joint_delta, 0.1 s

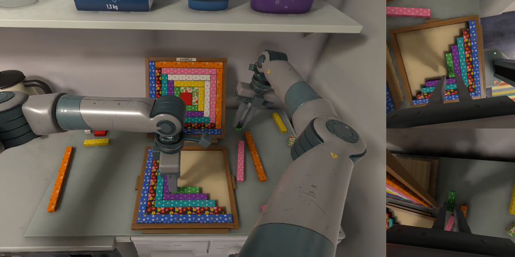R joints 80 43 -76 51 -88 89 7, 747 -438 918, 0 22 -98, 1 -98 -22, 21. L joints 83 -9 -88 86 82 -92 5, 493 -203 919, 0 0 -100, -100 0 0, 29. Torso joints 706. Base. Camera 129 -243 1492, 72 -2 -70, -1 -100 2

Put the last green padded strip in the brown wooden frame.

R479597510705515496608489 L507582504578512496496522 B500500500
